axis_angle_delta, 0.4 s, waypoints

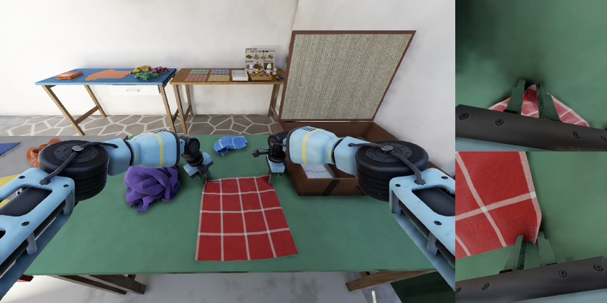R 615 -199 818, -7 1 -100, 100 0 -7, 22. L 611 95 818, 0 -26 -97, 59 -78 21, 23. Base. Head 0 41. Camera 169 -1 1377, 75 0 -66, 0 -100 0

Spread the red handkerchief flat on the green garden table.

right position: 2.5 -0.2 0.1; rotation: -0.01 -1.00 0.01 8.4; gripper: 2.5
left position: 2.1 1.5 -0.1; rotation: 0.34 -0.25 0.91 15.0; gripper: 2.6
base: 0.0 0.0 0.0
head: 0.0 0.1
